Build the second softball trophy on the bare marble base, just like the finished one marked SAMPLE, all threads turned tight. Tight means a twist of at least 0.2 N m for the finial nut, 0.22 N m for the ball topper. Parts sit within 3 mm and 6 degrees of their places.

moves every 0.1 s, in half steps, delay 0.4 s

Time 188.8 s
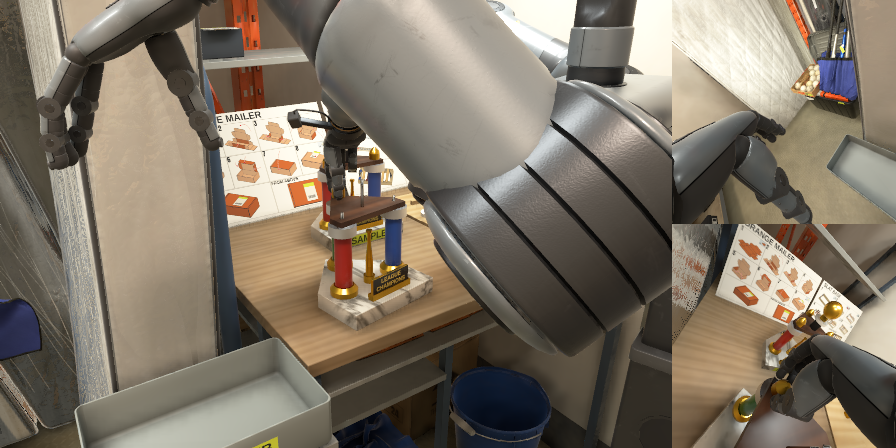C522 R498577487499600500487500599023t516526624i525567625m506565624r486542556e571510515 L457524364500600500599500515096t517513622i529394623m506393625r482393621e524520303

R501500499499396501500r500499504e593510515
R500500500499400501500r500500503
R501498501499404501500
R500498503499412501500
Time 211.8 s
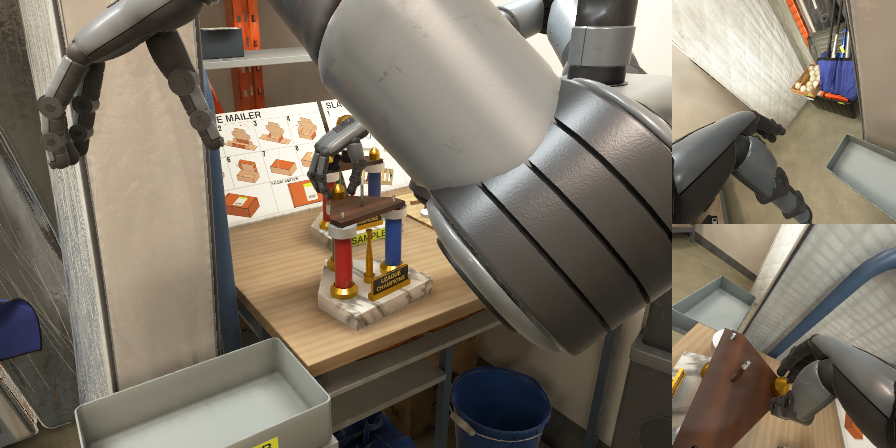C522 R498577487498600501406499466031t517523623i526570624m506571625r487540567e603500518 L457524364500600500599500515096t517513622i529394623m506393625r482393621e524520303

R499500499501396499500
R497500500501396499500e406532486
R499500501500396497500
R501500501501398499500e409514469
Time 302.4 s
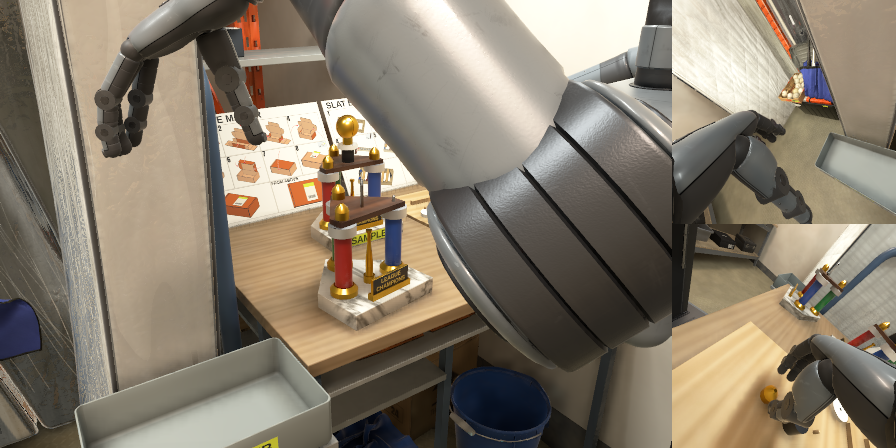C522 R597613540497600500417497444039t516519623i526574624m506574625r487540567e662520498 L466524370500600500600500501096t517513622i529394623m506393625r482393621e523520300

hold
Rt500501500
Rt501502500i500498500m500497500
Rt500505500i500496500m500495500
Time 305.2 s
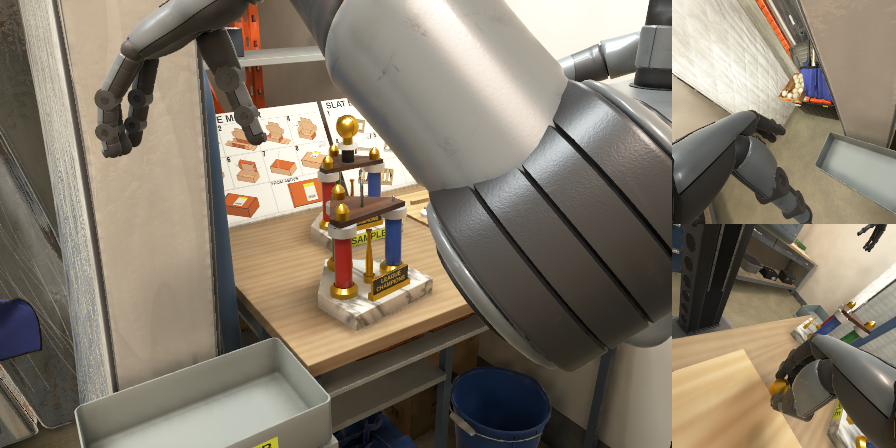C522 R576603523498600498448498415017t516528624i525563625m506559624r487541558e653517503 L466524370500600500600500501096t517513622i529394623m506393625r482393621e523520300

R419442430500452500500r500501499e412484508
R419442430500452500500e407484502
R419442430500452500500e400486495
R419442430500452500500e397486486
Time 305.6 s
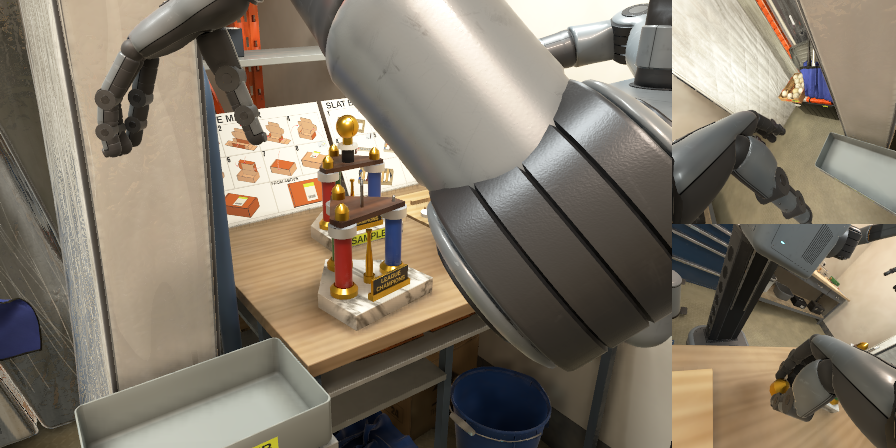C522 R558590508499600497481497402017t516528624i525563625m506559624r487542557e639513506 L466524370500600500600500501096t517513622i529394623m506393625r482393621e523520300

R419442430500452500500e395488477
R422448433499454501500e396492470
R432460441499460501500e407496467
R456488461500474500500
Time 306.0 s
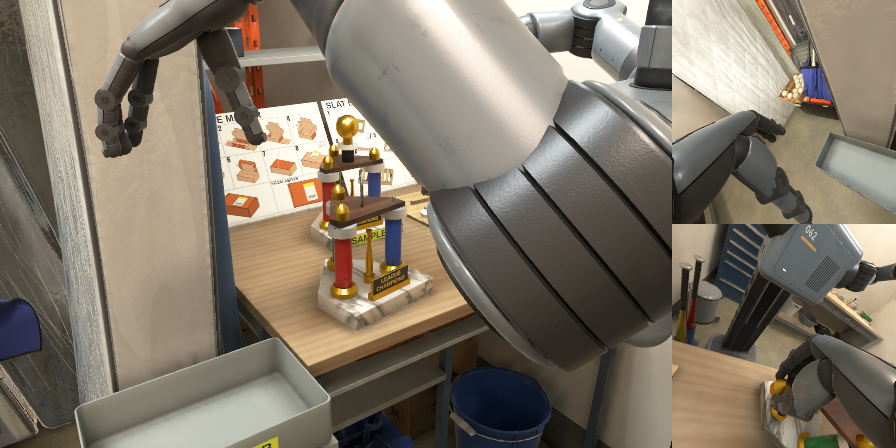C522 R543579494500600497513497401017t516528624i525563625m506559624r486543556e619510507 L466524370500600500600500501096t517513622i529394623m506393625r482393621e523520300

R481516485500488500500
R496518498
R501508501
hold
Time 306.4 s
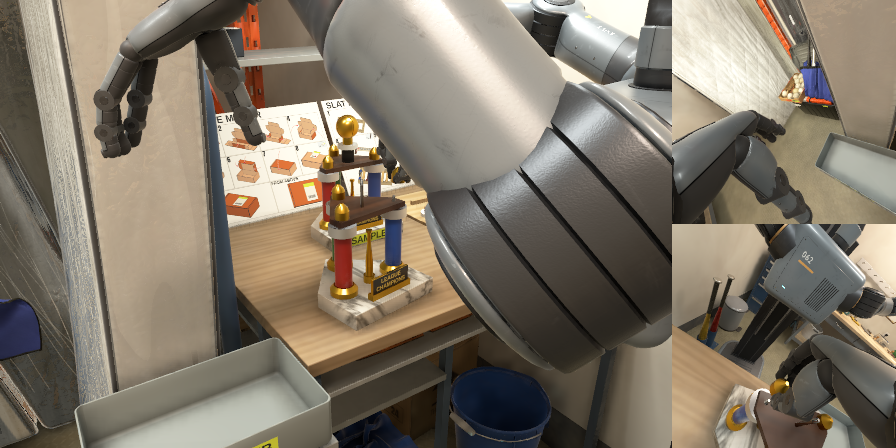C522 R525568479501600497548497412017t516528624i525563625m506559624r486543556e596508501 L466524370500600500600500501096t517513622i529394623m506393625r482393621e523520300

hold
hold
hold
R502510511501500499500
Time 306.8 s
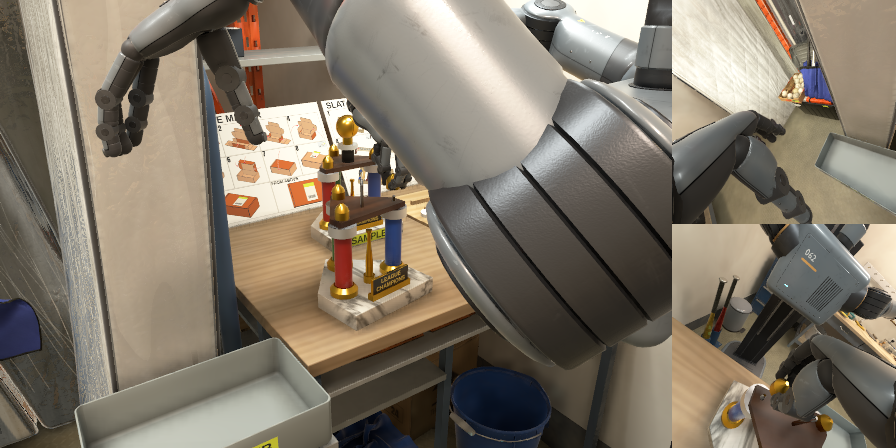C522 R524571478501600497551497414017t516528624i525563625m506559624r486543556e592510499 L466524370500600500600500501096t517513622i529394623m506393625r482393621e523520300

R504520519502500496500
R502520514
R500514506
R501512501
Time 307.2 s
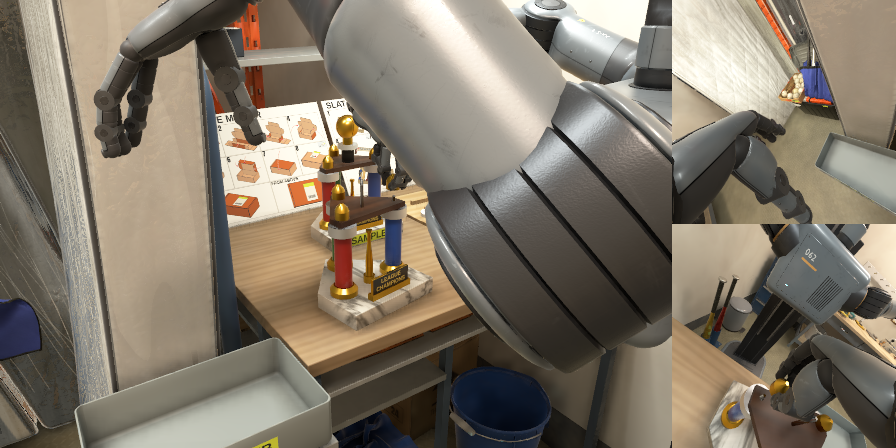C522 R523571478501600497551497414017t516528624i525563625m506559624r486543556e593510500 L466524370500600500600500501096t517513622i529394623m506393625r482393621e523520300

R501510499
R500506500
hold
hold
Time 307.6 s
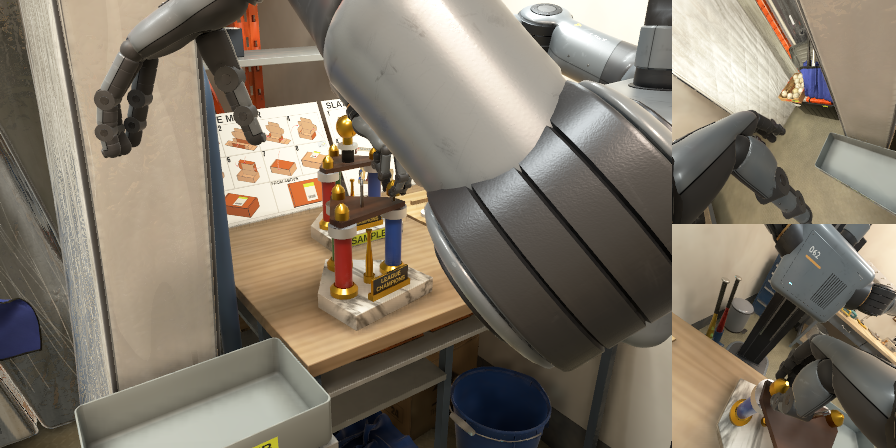C522 R524574481503600498551496414017t516528624i525563625m506559624r486543556e592512500 L466524370500600500600500501096t517513622i529394623m506393625r482393621e523520300

hold
hold
hold
R501498499
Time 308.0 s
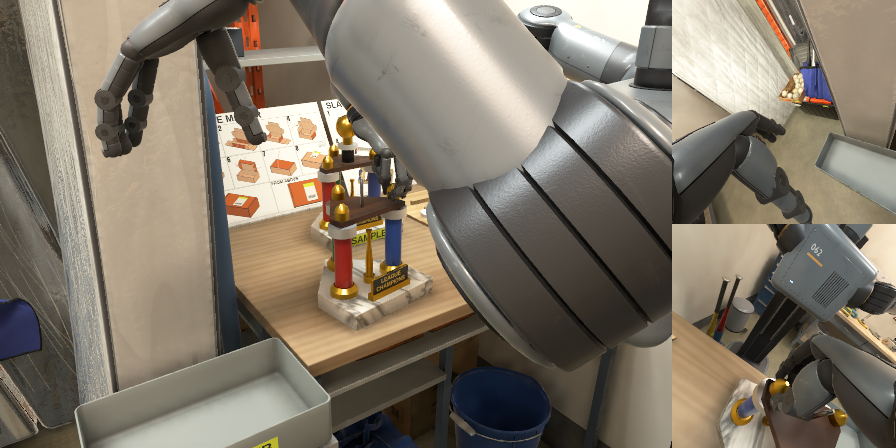C522 R524576481503600498551497414017t516528624i525563625m506559624r486543556e592513500 L466524370500600500600500501096t517513622i529394623m506393625r482393621e523520300

Rm500495498
R499498499
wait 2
R501504499
R500508500
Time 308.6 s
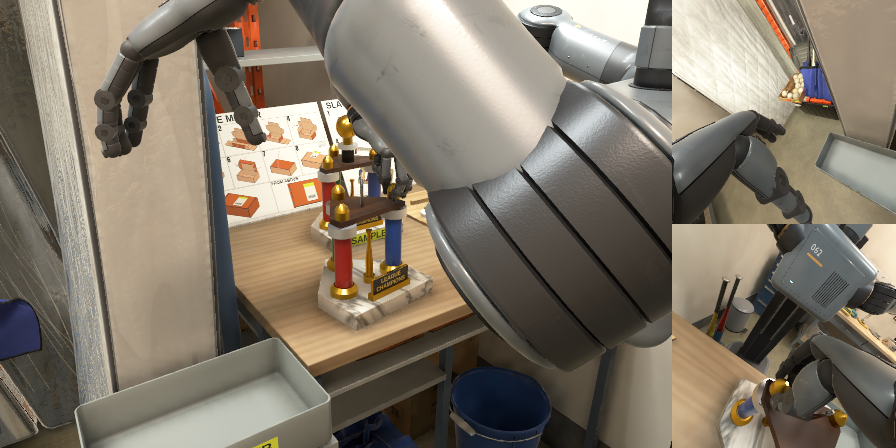C522 R524576481503600498551497414017t516528624i525563625m506559624r486543556e592512500 L466524370500600500600500501096t517513622i529394623m506393625r482393621e523520300

hold
hold
hold
Re504516507
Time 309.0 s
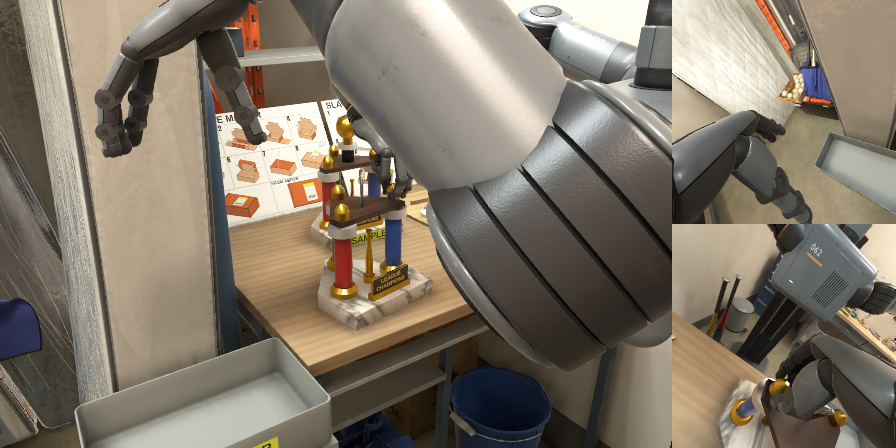C522 R524576481503600498551497414017t516528624i525563625m506559625r486543556e592513500 L466524370500600500600500501096t517513622i529394623m506393625r482393621e523520300

R500500497e506540516
Re509554519
Re506558516
Re504562513
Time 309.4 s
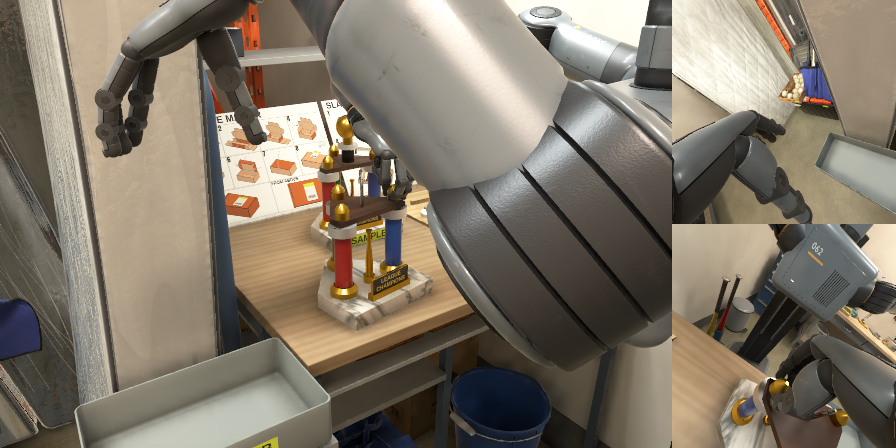C522 R524577481503600498551497414017t516528624i525563625m506559625r486543556e592513500 L466524370500600500600500501096t517513622i529394623m506393625r482393621e523520300

R497500497e500566508
R499500499500506500500e505554506
R499500499500528500500e518532511
R499500499500554500500
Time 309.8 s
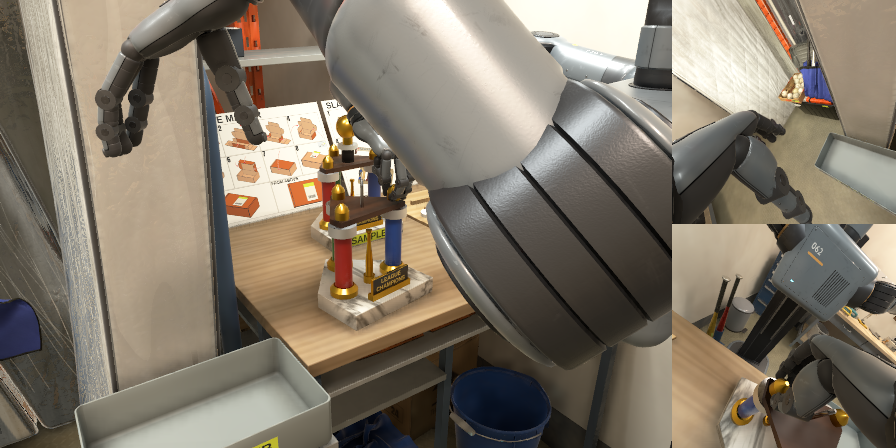C522 R524577481503600498551497414017t516528624i525563625m506559624r486543556e593523504 L466524370500600500600500501096t517513622i529394623m506393625r482393621e523520300

R499500499501580501500
R501498499499598501500t501513497m500497499
R503498500499604501500
R503498500499604501500
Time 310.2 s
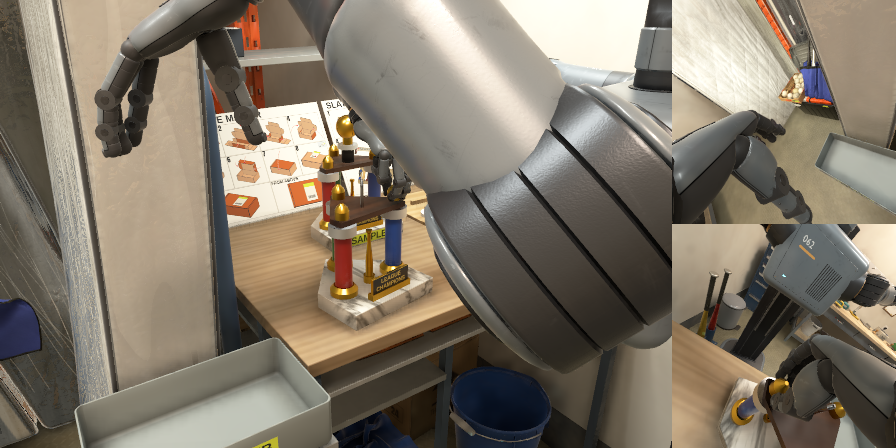C522 R524577481503600497538496407016t516528624i525563625m506558624r486543556e595534506 L466524370500600500600500501096t517513622i529394623m506393625r482393621e523520300

R503500497499606501500t504513497
R503500497499604501500
R502500496499596501500e571460492
R502500496500588500500
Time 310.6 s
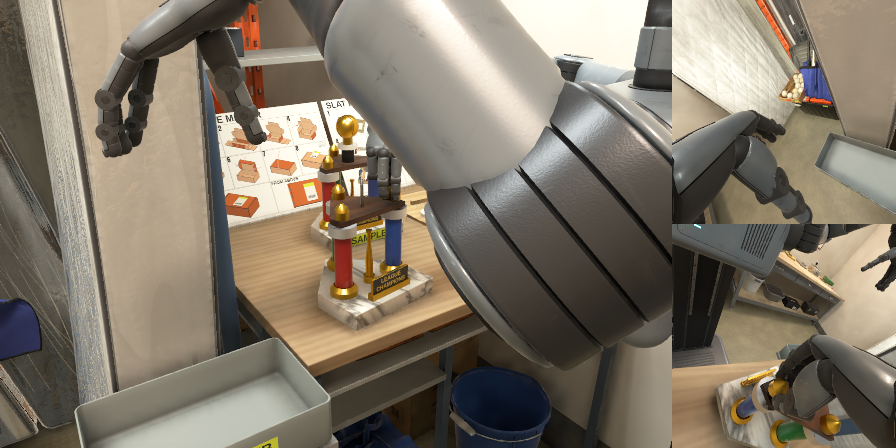C522 R524577481501600497476497403015t514529623i525563625m506558624r486543556e613534511 L466524370500600500600500501096t517513622i529394623m506393625r482393621e523520300

R502500493500584500500
R500498489499582501500 L499500496
R498498486499584501500e497516503
R498500486500590500500t506514497e473526509
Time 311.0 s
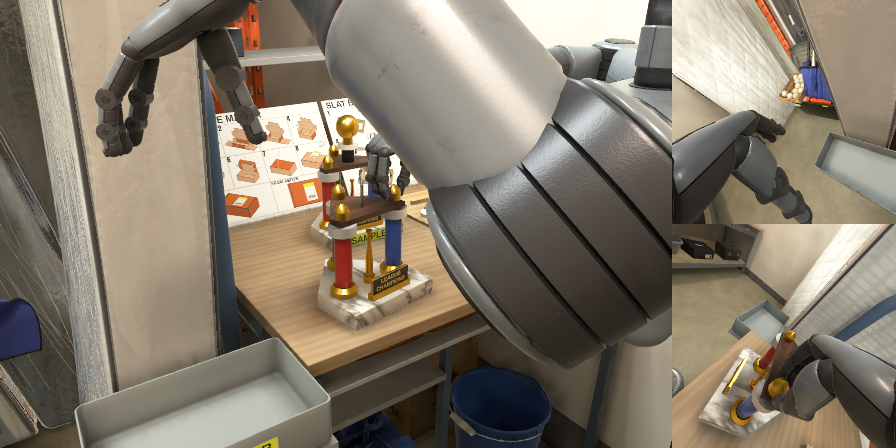C522 R524577482497600497412496453015t514528624i525562625m506558624r486543556e632527511 L466524371500600500600500501096t517513622i529394623m506393625r482393621e523520300

R496500484500598500500e444518511
R496500484501602501500e416508507
R496500487503604500500m500494498e397504503
R499500493501608499500e383504494 L497502494
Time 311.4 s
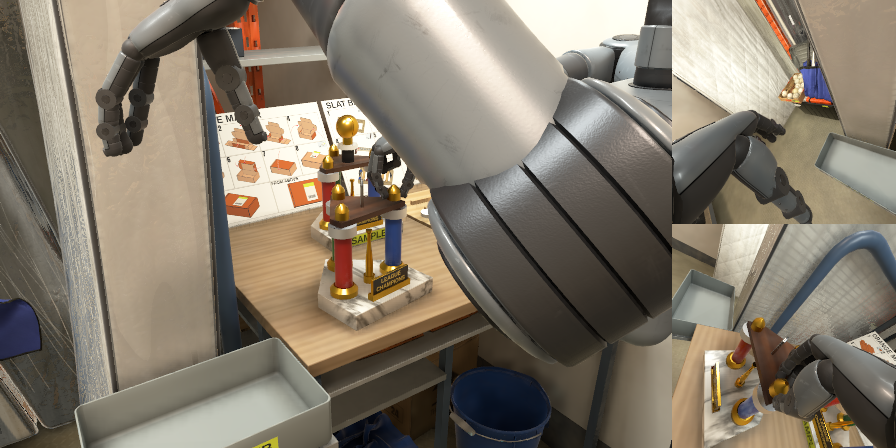C522 R524577482496600498401496515016t513528623i525562624m506559625r486543556e636526510 L466524371500600500600500501096t517513622i529394623m506393625r482393621e523520300

R500502497500610497500e383482483
R499502496502608496500e388438467
R499500496503602497500e399412452
R497500497503584497500e423414449
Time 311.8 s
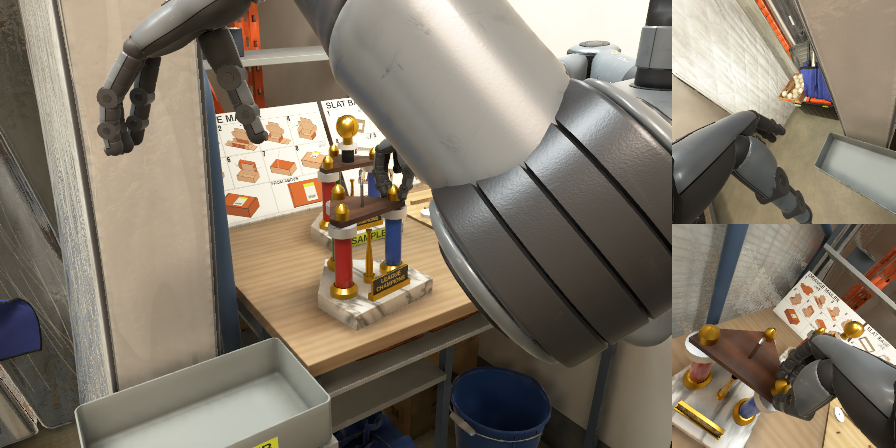C522 R524577481495600501439497580016t514529624i525563625m506561625r486543556e622528511 L466524371500600500600500501096t517513622i529394623m506393625r482393621e523520300

R499500499503562497500e448434455 L499500501
R499500499501534499500t504512497i499491497m500493497
hold
hold
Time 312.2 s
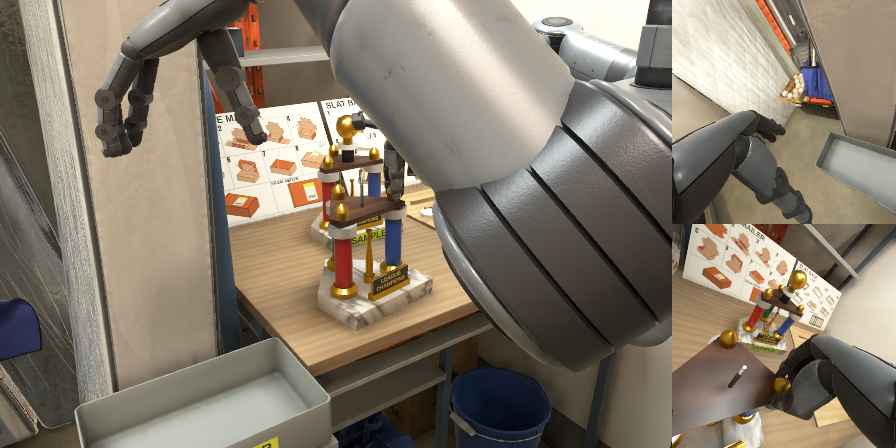C522 R525577481497600503504498600016t516530624i525564625m506561625r486543556e599517505 L466524370500600500600500501096t517513622i529394623m506393625r482393621e524520299

hold
R496498501496498496500t502508497i499494498m500496498e502486496
R494496503493494495500t500502500i500498500m500499500e504484496
R494496503494488497500t500499500i500501500m500501500
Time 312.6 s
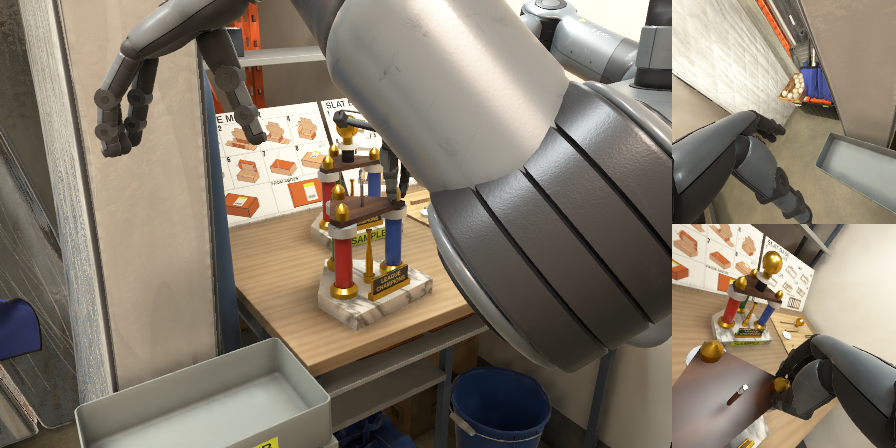C522 R525577481498600504533497594016t517530624i525564625m506560625r486543556e593509499 L466524370500600500600500501096t517513622i529394623m506393625r482393621e523520300

R496496501497478500500t500499500i500501500m500502500
R497496500500464500500t500499500i500502500m500502500
R500498500500448500500t500498500i500502500m500502500e538492511
R501500501500426500500t500494500i501506500m500507499r500499502
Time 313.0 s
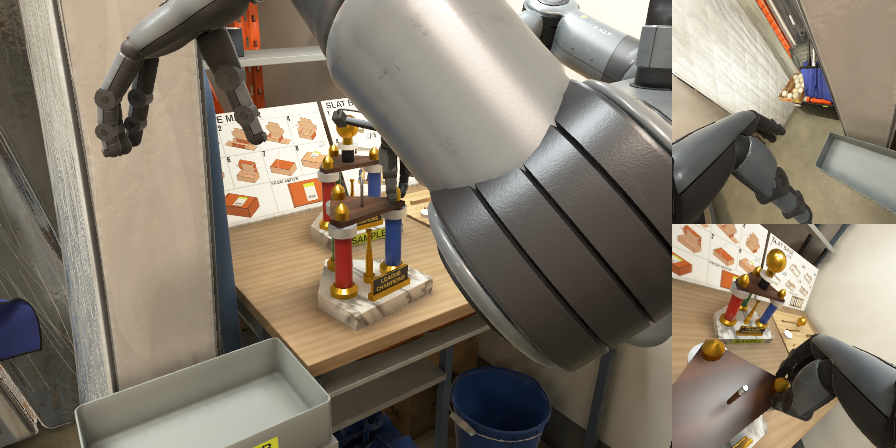C522 R524577481500600500530500595018t517528624i525565625m506561625r486543556e593508499 L466524370500600500600500501096t517513622i529394623m506393625r482393621e523520300

R501500501500408500500i500505500m500509499r500499505
R503500500500398500500t500497500i500503500m500507499r500499505e598508527
R503500500500396500500m500502500r500499505 L501500501
R503500500500398500500t500501500r500499505
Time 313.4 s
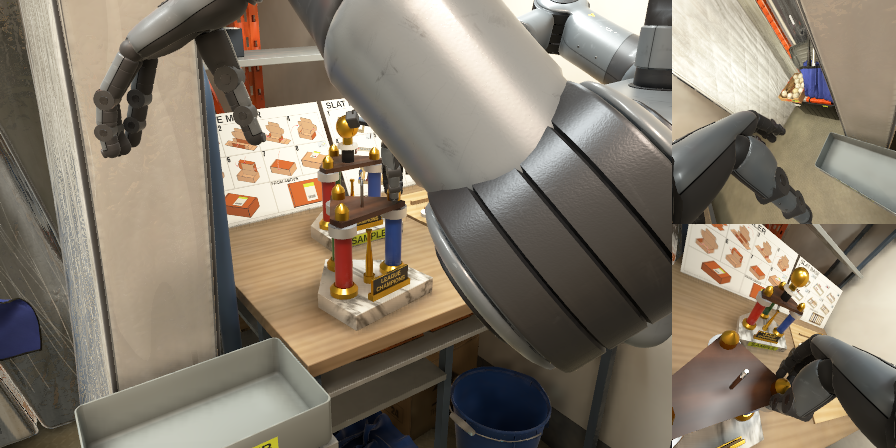C522 R524576481500600500505500600022t517527624i525567625m506564626r486543556e599507501 L466524370500600500600500501096t517513622i529394623m506393625r482393621e523520300

R501502501499398501500r500499505e592516505
R501500501499400501500m500499500
R501500501499406501500
R500500503499412501500
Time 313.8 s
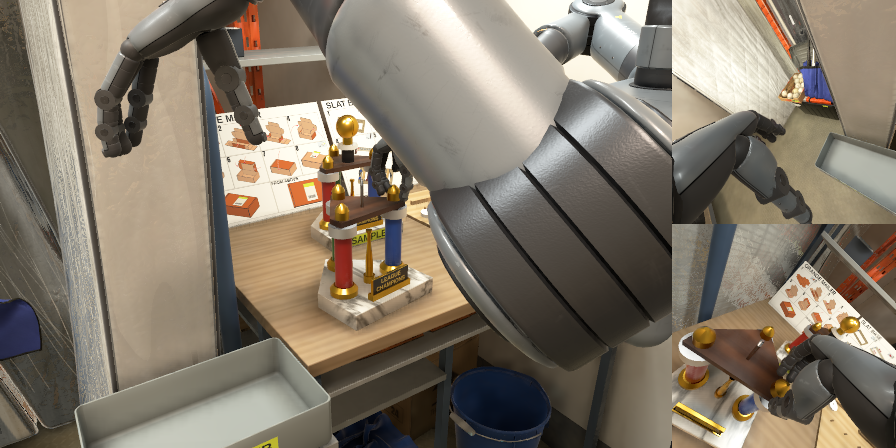C522 R524576481500600501430500572033t517522624i526571625m506572625r487541562e618508506 L466524370500600500600500501096t517513622i529394623m506393625r482393621e523520300

R498500504500420500500
R498498504500424500500
R499498501500420500500e482532513
R500500500500418500500e472566523
